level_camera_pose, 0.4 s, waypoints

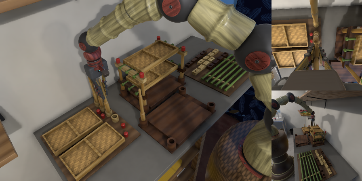R -222 645 719, 0 100 1, 75 0 67, 13. Base. Camera 811, -7 67 74, 100 10 0
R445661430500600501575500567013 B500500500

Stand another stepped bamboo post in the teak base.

R448649426500600501575500567000
